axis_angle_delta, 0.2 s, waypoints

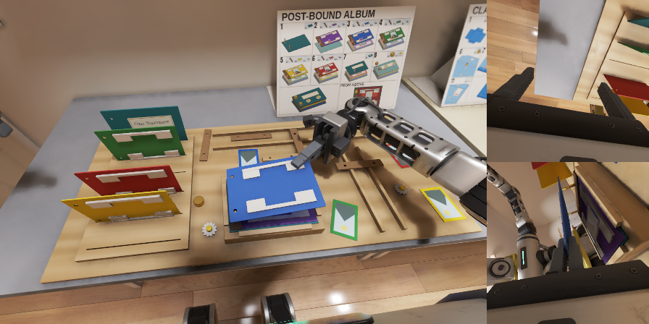R 367 -157 113, -54 83 -14, 0 -17 -99, 5. L 434 435 215, 0 0 -100, -1 -100 0, 110. Base. Head -7 52. Camera 115 -9 463, 61 -8 -79, -12 -99 0

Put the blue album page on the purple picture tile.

right position: 0.0 0.0 -0.8; rotation: 0.54 -0.22 0.82 0.6; gripper: 0.0
base: 0.0 0.0 0.0
